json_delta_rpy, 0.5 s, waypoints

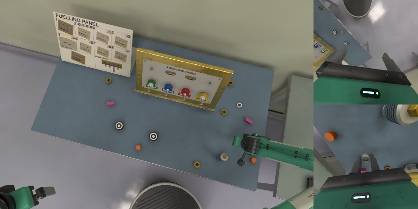R 315 -545 77, 13 -13 -98, 64 76 -2, 26. L 441 238 634, 0 0 -100, 0 100 0, 110. Base. Camera 371 -102 1324, 24 -11 -97, -42 -91 0

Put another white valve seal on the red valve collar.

{"right": {"position": {"x": 135.0, "y": 125.6, "z": 71.0}, "rotation": {"roll": -22.5, "pitch": -24.9, "yaw": 5.5}, "grip": 0.00}, "left": {"position": {"x": 0.2, "y": -0.7, "z": 0.1}}}
